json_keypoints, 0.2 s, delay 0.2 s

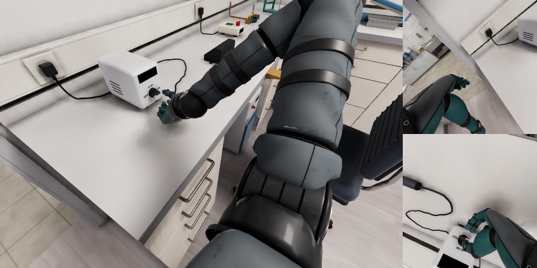R 442 -406 67, 92 -39 0, 0 0 -100, 25, tips 15 27 124, 24 67 125, 6 67 125, -10 40 66, -22 39 60. L 457 -22 200, 0 0 -100, -100 0 0, 96, tips 15 12 123, 21 -106 124, 4 -106 125, -13 -107 122, -28 -104 102. Camera 97 -70 397, 36 -58 -73, -85 -53 0
{"right": {"points": [331.3, -358.1, 67.9, 441.7, -405.5, 90.0, 441.5, -405.5, 44.9], "thumb": [15.0, 26.9, 123.9], "index": [23.5, 67.0, 124.8], "middle": [5.9, 67.1, 124.9], "ring": [-10.1, 40.3, 65.7], "little": [-21.6, 39.1, 59.8]}, "left": {"points": [457.5, -22.0, 320.4, 399.4, -21.8, 200.4, 515.4, -21.7, 200.3], "thumb": [15.1, 12.0, 123.1], "index": [21.1, -105.7, 124.2], "middle": [4.0, -106.2, 125.3], "ring": [-12.5, -106.9, 121.5], "little": [-28.1, -104.4, 102.2]}}

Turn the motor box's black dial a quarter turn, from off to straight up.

{"right": {"points": [346.9, -360.6, 64.4, 457.3, -408.0, 86.0, 457.1, -408.0, 41.8], "thumb": [15.0, 27.9, 123.9], "index": [23.5, 66.0, 124.8], "middle": [5.9, 66.1, 124.9], "ring": [-10.2, 40.4, 65.2], "little": [-21.1, 39.8, 59.5]}, "left": {"points": [457.3, -22.0, 320.4, 399.2, -21.9, 200.4, 515.2, -21.8, 200.4]}}
